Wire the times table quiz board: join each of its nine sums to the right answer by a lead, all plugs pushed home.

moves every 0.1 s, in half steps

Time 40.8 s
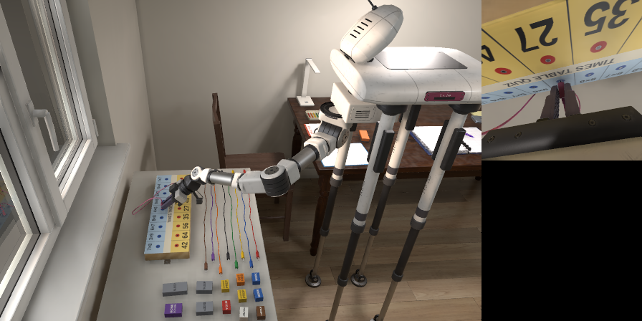C534 R423770556428569493509500400011e536700514

hold
R498502500500500500500
R500502500500500498500
hold
hold
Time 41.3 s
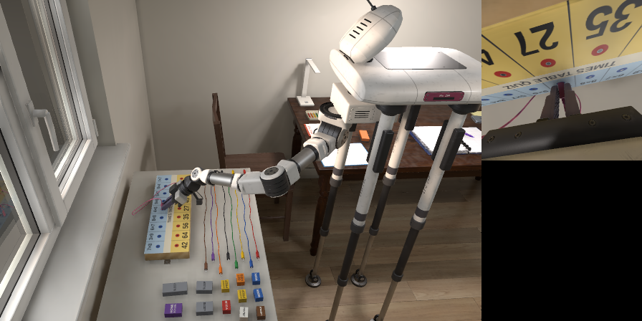C534 R423771555428569493509500400011e536700514

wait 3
R500506500500500498500
R500512500
R500516500
R500522500
R500526500
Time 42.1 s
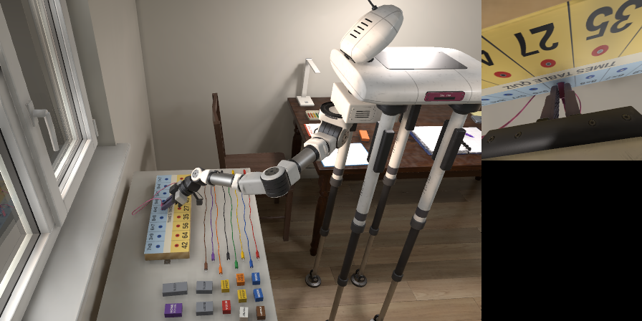C534 R423771555427568494509500400011e536701514

R500524500
R500520500
R500514500
R500510500
R500506500
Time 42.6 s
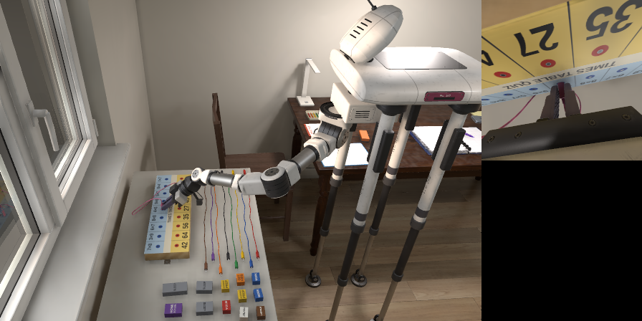C534 R423771555427568494509500400011e537701513

hold
hold
R500500500500500500500
hold
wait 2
R500500500500500500515
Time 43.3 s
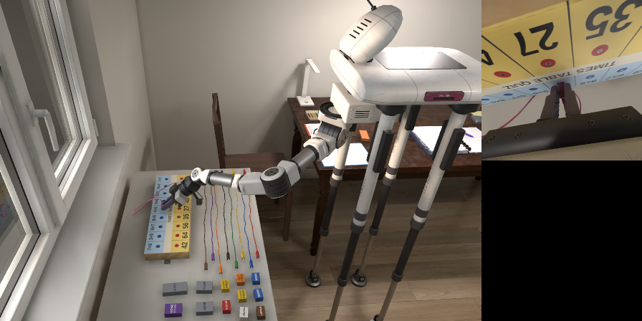C534 R423771555428569494509500400011e537701513

hold
hold
hold
hold
hold
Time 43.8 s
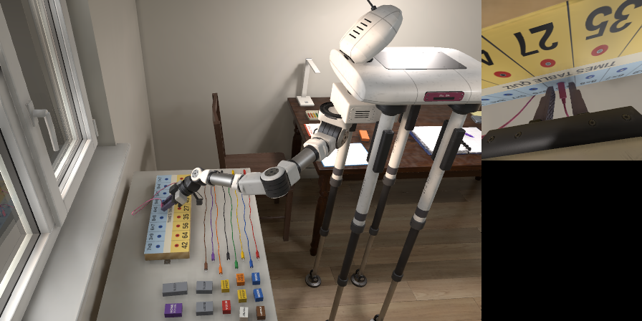C534 R423771555428569494509500400026e537701513

R520476500500500498500
R541448499499502494500
R556430488499518477500e535438461
R561428477499534461500e539436462
R559436464496544452500
